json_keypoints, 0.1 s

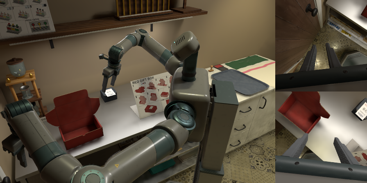R 548 -174 1212, 31 -8 -95, -26 -97 -1, 84. L 630 467 1240, 26 -3 -97, -14 -99 0, 30. Base. Camera 65 881 1871, 22 -82 -52, -97 -25 -3
{"right": {"points": [509.9, -164.9, 1325.7, 560.9, -123.9, 1212.5, 534.4, -224.1, 1211.7]}, "left": {"points": [599.2, 471.5, 1355.8, 626.7, 442.6, 1239.9, 633.7, 492.2, 1240.0]}, "base": [0.0, 0.0, 0.000]}

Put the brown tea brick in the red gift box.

{"right": {"points": [472.0, -259.5, 1319.5, 524.2, -222.1, 1205.7, 490.8, -320.2, 1205.3]}, "left": {"points": [599.3, 472.1, 1355.4, 626.8, 443.3, 1239.5, 633.7, 492.9, 1239.6]}, "base": [0.0, 0.3, 0.000]}
